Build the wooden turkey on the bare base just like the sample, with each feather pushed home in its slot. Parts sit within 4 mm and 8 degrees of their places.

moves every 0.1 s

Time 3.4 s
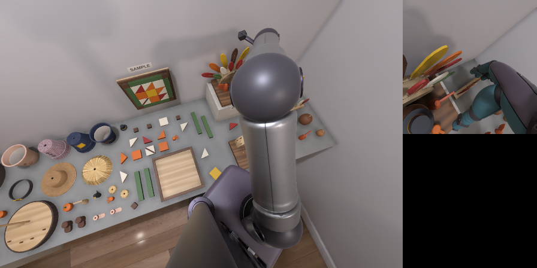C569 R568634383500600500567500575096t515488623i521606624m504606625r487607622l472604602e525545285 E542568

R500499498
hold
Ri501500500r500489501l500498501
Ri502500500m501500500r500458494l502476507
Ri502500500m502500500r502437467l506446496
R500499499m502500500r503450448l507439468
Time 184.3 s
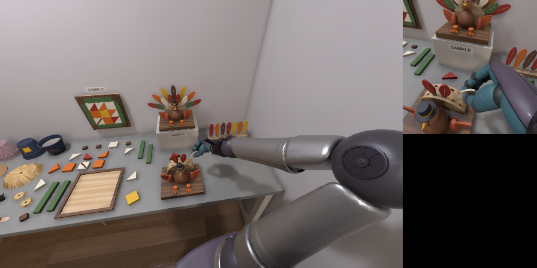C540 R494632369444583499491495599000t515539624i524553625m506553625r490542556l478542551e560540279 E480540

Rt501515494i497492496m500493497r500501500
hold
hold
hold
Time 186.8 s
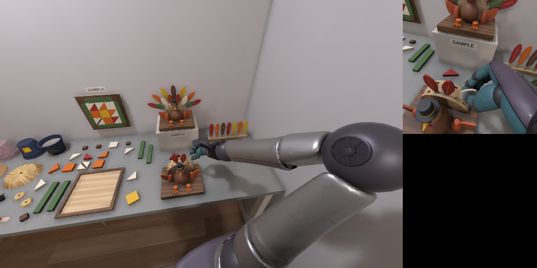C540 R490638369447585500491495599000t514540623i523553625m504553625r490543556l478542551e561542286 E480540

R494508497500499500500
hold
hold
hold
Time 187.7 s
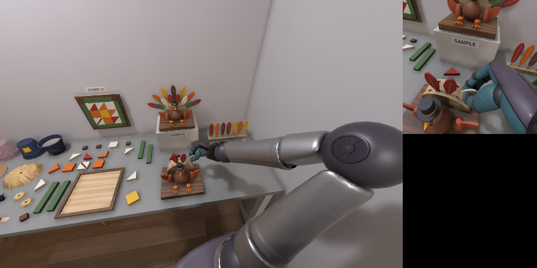C540 R489639369447585499490495599002t514537624i523555626m504555625r490543556l478542551e563543287 E480540

Rt500493500i500509500m500508500r500499502l500498504
Rt501495501i500507500m501506500r500498506l500499503
Ri500504500m502504500r500499504l501498506
R503495500l501499504
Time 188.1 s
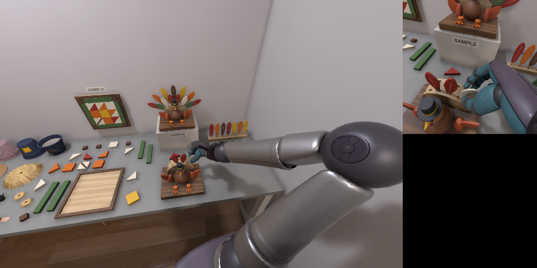C540 R489639368447585499490495599016t515531624i523563626m505562625r490541561l478540555e563543287 E480540

R507489500i501500500r500500502l501499504
R514478503501500499500t500499500i501501500m501502500l500500502
R521466507501500496500r500500502l500500502
R527457514502500491500m500501500r500500502
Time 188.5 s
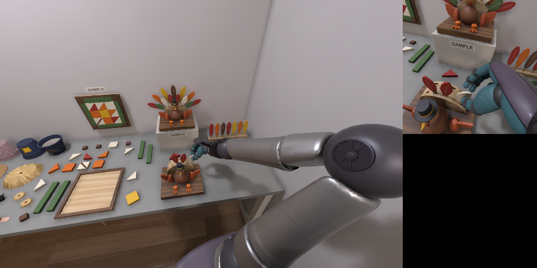C540 R493634369448586500490494599018t515531625i524563626m506564625r490541563l479539559e557539281 E480540

R530451521502500485500t500499500
R534453528503499480500r500500502
R538460534504499477500
R542471539504499476500r500499501
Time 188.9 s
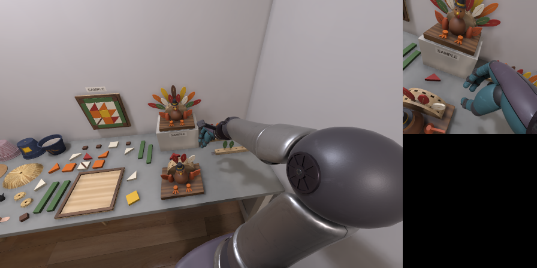C540 R502619376465594503488493599019t515530625i524564626m506564625r490541565l479539560e535532270 E480540

R547483543504499475500r500499501
R549495545504500475500
R548504544504499475500
R544518541504499475500
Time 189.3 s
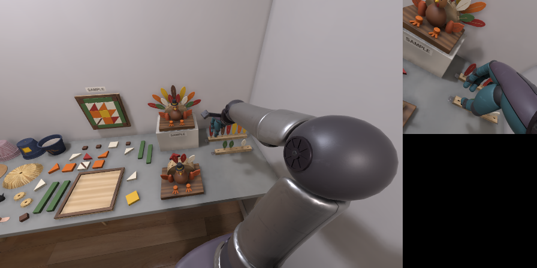C540 R519616392491599506485493599019t515530625i524564626m506564625r490540566l479539560e541535280 E480540

R538533536504499475500
R531547530504499475500
R526554525504499477500
R519553519503499481500
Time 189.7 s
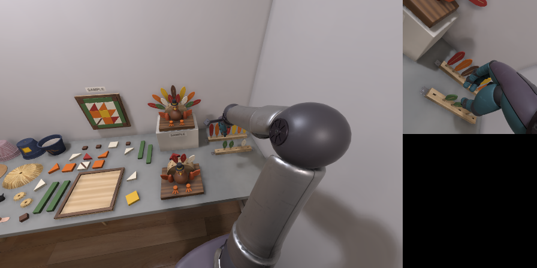C540 R530626402515598509483493598019t515530625i524564626m506564625r490540566l479539560e540538294 E480540

R512546512502499487500
R506533505
R502519501501499496500
R501508499
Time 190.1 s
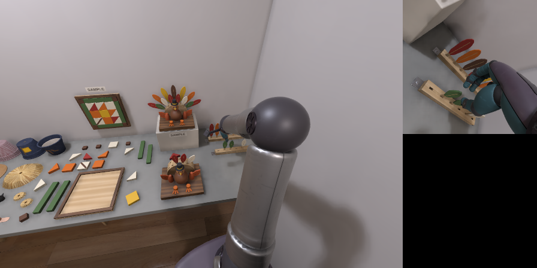C540 R535641406529595512482494598019t515530625i524564626m506564625r490540566l479539560e534540302 E480540

hold
hold
hold
R500505500
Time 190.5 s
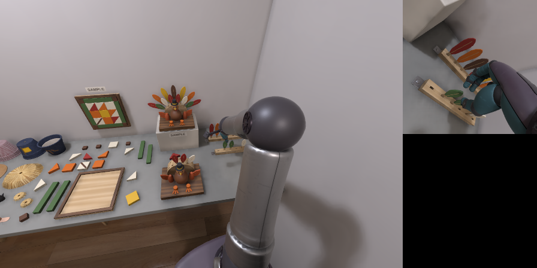C540 R535641406530595512481493598019t515530625i524564626m506564625r490540566l479539560e533540303 E480540

R500511502
R500518502500500501500e495506513
R501522501e491507515
R501523500e487507515
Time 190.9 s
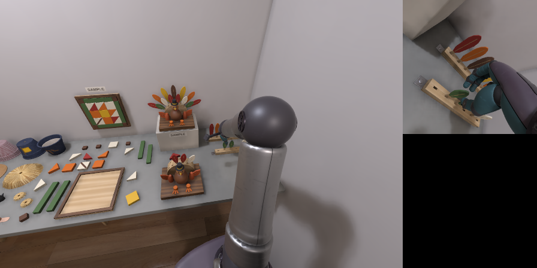C540 R535647407529595512481493598019t515530625i524564626m506564625r490540566l479539560e532542306 E480540

R501521499e483506514
R500514499e486505510
Re492503505
hold
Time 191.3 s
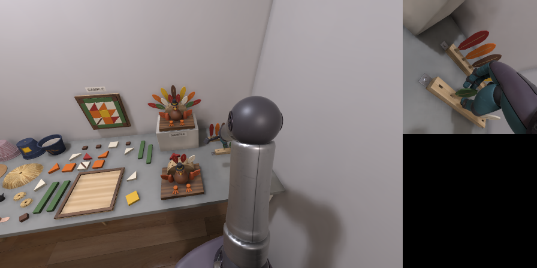C540 R535652407529595512481493598019t515530625i524564626m506564625r490540566l479539560e528543309 E480540

R500500499
hold
Rt500506500i500494500m500495500
hold
Rt500506500i500494500m500495500
Rt500505500i500493500m500495500
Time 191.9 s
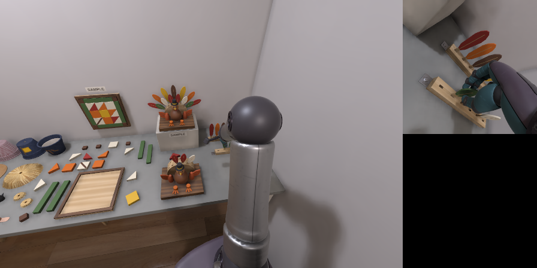C540 R535652407529595512481493598008t515535625i524558626m506559625r490540566l479539560e527543310 E480540

Rt500505500i500494500m500495500
Rt500505500i500494499m500495500
R500497499t500501499i499497499m500495500
R500493499t501508497i499495498m500498498
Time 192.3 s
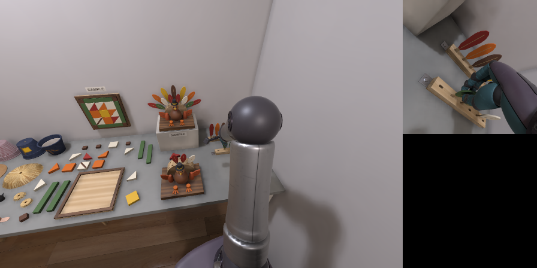C540 R535652407529595512481493598001t515537625i524553626m506554626r490540566l479539560e527543309 E480540

R500488500t501514495i498493498m500496497r500500497l500500498
R500484500t502520493i498491497m500494496l501500497
R501481499t502518493r500500497
R501479499i497491496r500500497l501501497
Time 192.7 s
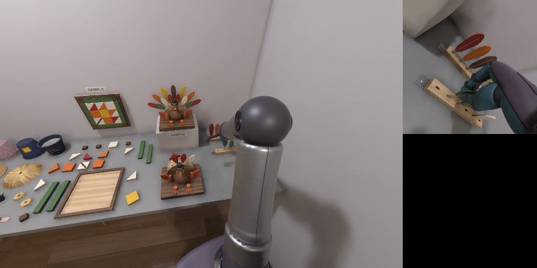C540 R535648407529595512481493598000t515539624i525552626m507555625r491540563l479539557e531542307 E480540

R501481499
Rr500500497l500500498
R500494499r500500497l500500498
hold
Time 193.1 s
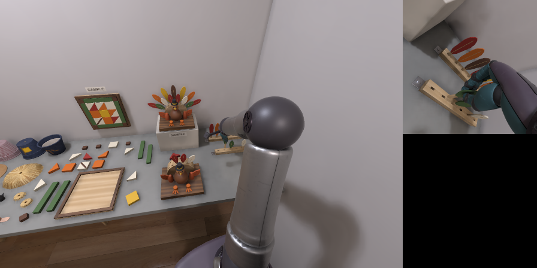C540 R535643407529595512481493598000t515540624i524552626m507555625r491540560l479540554e534541304 E480540

Rr499501498l500501498
hold
R500499499
R497498495500501504500t503517494r500501498l500501499
R493498489499501508500
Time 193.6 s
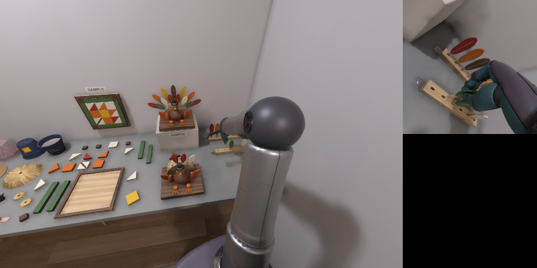C540 R535643407528595512481493598000t515540624i524552626m507555625r490541557l478541552e534541304 E480540

R489497482498502514500
R485496476497502518500r500502499l500500499
R482496472497503521500
R481495470497503523500
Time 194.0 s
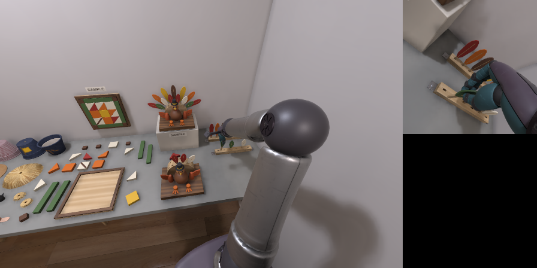C540 R530642400512599509485493599000t515540624i524552626m507555625r490543556l478541551e542540299 E480540

R480496470496503523500
R480496470496502524500
R480496470496502524500
R480496470496502524500m498492496
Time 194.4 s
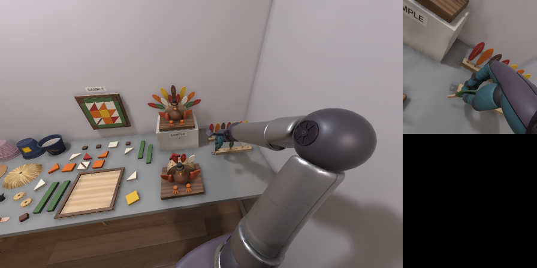C540 R523641391486599505490494599000t515540624i524552626m507555625r490543556l478541551e554540292 E480540

R480496470495503523500
R480496470495503523500
R480496470495503523500
R480497470495502523500
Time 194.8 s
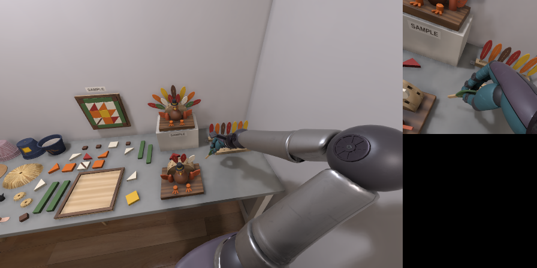C540 R515640381462592500494497600000t515540624i524553626m505554625r490543556l478541551e567544286 E480540

R479498471495502523500
R478500473496502521500
R478504478497502516500
R479507485498501510500
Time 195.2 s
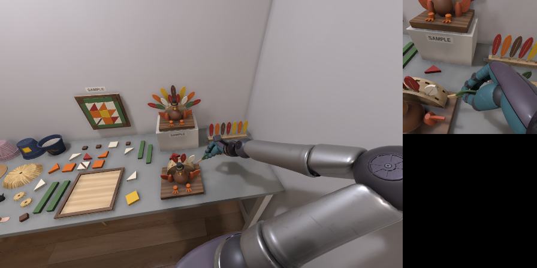C540 R507640372442581498497501600000t515540624i524553626m505554625r490543556l478541551e579551283 E480540

R485507491
hold
hold
hold
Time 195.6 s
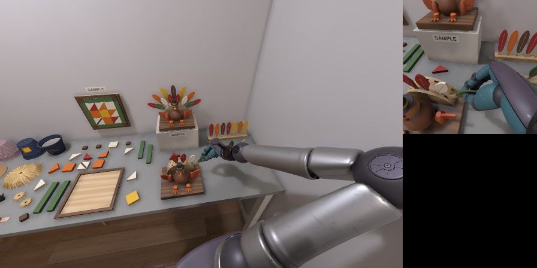C540 R504641370438579497497502600000t515540624i524553626m505554625r490543556l478541551e581553284 E480540

hold
R498499499501499500500
R496500499502497501500
R495501499
R495503500
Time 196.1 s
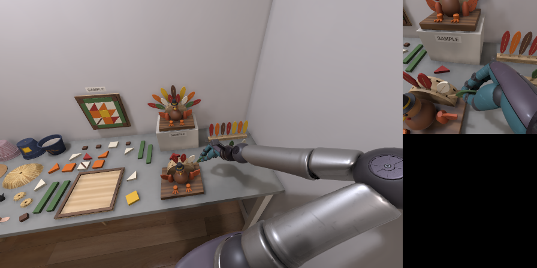C540 R503641370438578496495500600000t515540624i524553626m505554625r490543556l478541551e582554285 E480540

R496505501
R495506501
R493506500
R492505498
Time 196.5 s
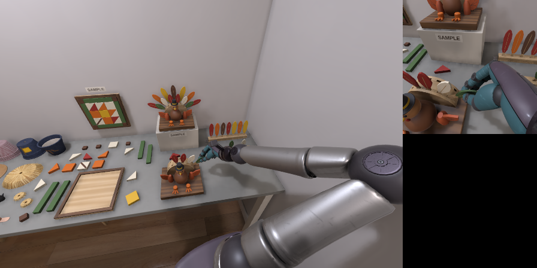C540 R501643371438578497495500600000t514540624i524552626m505554625r490543556l478541551e582555287 E480540

hold
hold
hold
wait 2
R494503498t504524490i497488495m500490495
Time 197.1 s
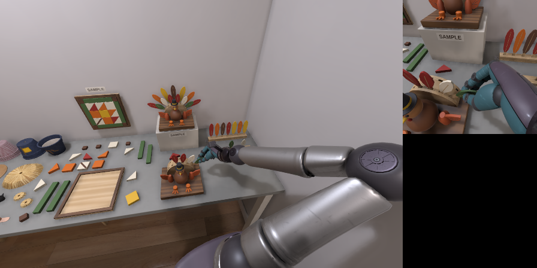C540 R500644370438578497495500600000t514540624i524552626m505554625r490543556l478541551e581555288 E480540

R491506498t504526488i497486494m500489494
R487508497t505527488m500488494
R487509497
R490507497i495488495
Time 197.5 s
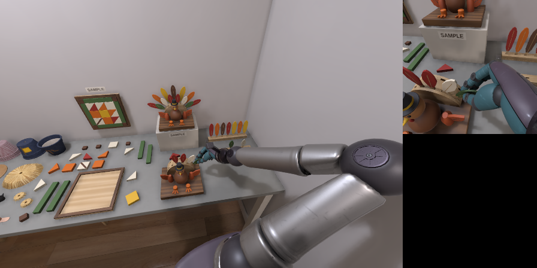C540 R497646370438578497495500600000t515540624i526551625m507554625r490543556l478541551e579554291 E480540

R493504497
hold
Ri496486494
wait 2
R498501498t502514495i499493497m499494497
R499500498t501500500i501500500m500499500
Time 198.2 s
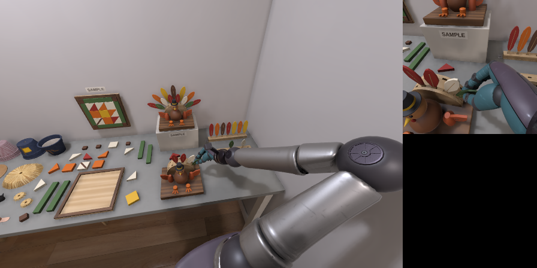C540 R496646370438578497495500600000t514540624i523552626m507555625r490543556l478541551e579554292 E480540

Rt500498500i500502500m500502500
R499500499t500496500i500504500m500504500
Rt501492500i499510500m500508500r500499502l500499501
Ri500510499m500508500r500496504l501497503
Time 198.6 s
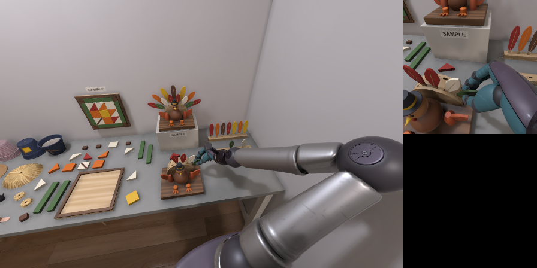C540 R496646370438578496494500600008t514535624i523557626m507559625r490543556l478541551e579554292 E480540

Rt501496500i500506500m499503500r500499505l501498505
Rt500499500i500501500r500499503
R504497500i500499500r500501505
R510492501l500501503
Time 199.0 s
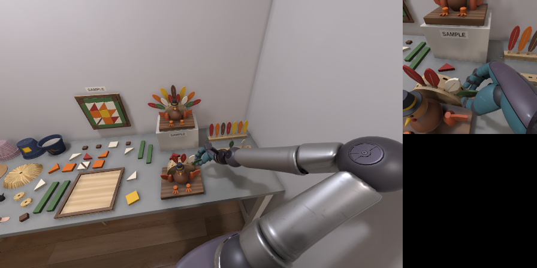C540 R496646370438578496494500600017t515531625i523563626m506563625r490541561l478539556e579554292 E480540

R521487504500500499500t500499500i500501500m500501500l500500504
R533482509501500497500r500500502l500500502
R543482517502499493500l500500501
R550485526503499488500r500499501l501500501
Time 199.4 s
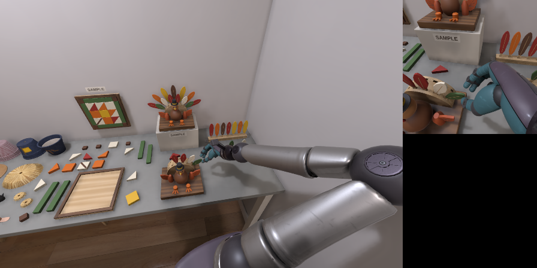C540 R505642372440580497494499600018t515530625i523564626m506563625r490541565l478539559e582554286 E480540

R553490533504498485500r500499501e498497496
R555493537504498482500e496497503
R556494538504498482500e496498508
R556494538504498481500e494498511
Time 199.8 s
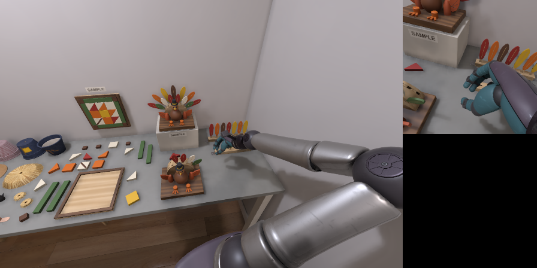C540 R523639384455589499492497600018t515530625i523564626m506563625r490540566l479539560e581554285 E480540

R556494538504498481500
R555494538504497481500
R556494538504498481500
R556495538504498481500
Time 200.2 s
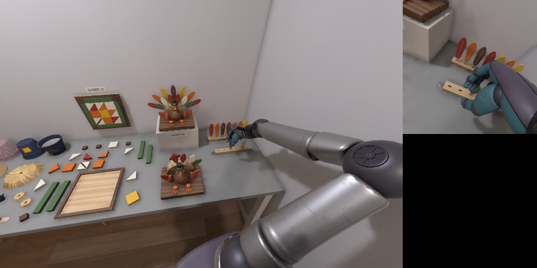C540 R542638396474597502488494599018t515530625i523564626m506563625r490540566l479539560e580554290 E480540

R555496538504498481500
R552498537504497481500
R543503530503498484500
R530511520502499489500
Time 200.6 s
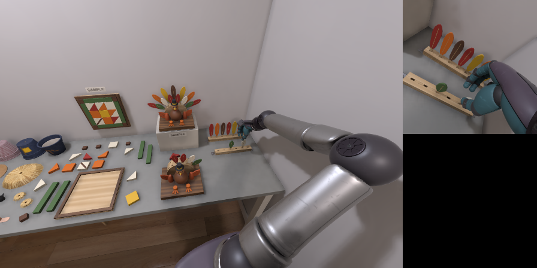C540 R559638409494600506484493598018t515530625i523564626m506563625r490540566l479539560e579556297 E480540

R516514510
R507510504501500497500
R502505501
hold
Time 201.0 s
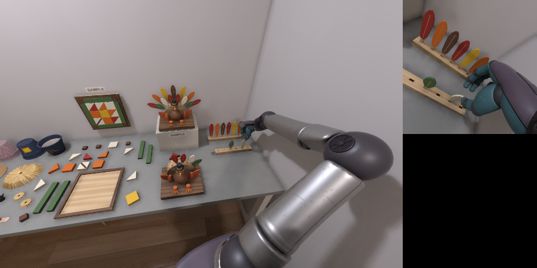C540 R563641412499600507483493598018t515530625i523564626m506563625r490540566l479539560e579558300 E480540

hold
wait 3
R499498498
hold
hold
